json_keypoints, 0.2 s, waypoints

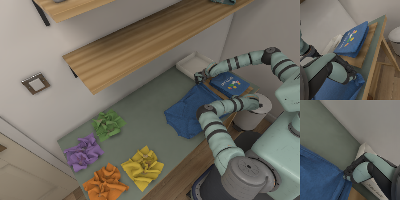R 620 -244 816, -4 0 -100, 100 -8 -4, 0, tips 13 30 104, 18 40 105, 3 39 106. L 337 -255 819, 4 -3 -100, -86 51 -5, 0, tips 11 -31 104, 18 -37 104, 3 -39 105. Base. Camera 127 509 1720, 52 -35 -78, -63 -78 -7
{"right": {"points": [625.2, -244.2, 935.9, 610.4, -243.1, 816.4, 630.3, -244.7, 815.6], "thumb": [12.7, 30.1, 104.3], "index": [17.9, 40.2, 104.9], "middle": [3.4, 39.0, 105.6]}, "left": {"points": [332.2, -251.8, 938.8, 328.6, -249.9, 818.4, 345.9, -260.0, 819.4], "thumb": [11.0, -30.5, 103.9], "index": [17.9, -37.4, 103.8], "middle": [2.9, -39.1, 105.2]}, "base": [0.0, 0.0, 0.000]}

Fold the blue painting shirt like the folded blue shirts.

{"right": {"points": [622.0, -245.0, 930.3, 604.7, -243.0, 810.9, 629.6, -244.7, 809.9], "thumb": [13.2, 25.6, 103.7], "index": [17.9, 53.7, 105.9], "middle": [3.3, 55.1, 105.1]}, "left": {"points": [331.7, -252.6, 933.4, 326.5, -249.0, 813.0, 346.9, -260.9, 814.1], "thumb": [13.0, -26.0, 103.3], "index": [17.9, -53.0, 105.3], "middle": [2.9, -53.7, 105.7]}, "base": [-0.3, 0.0, 0.000]}
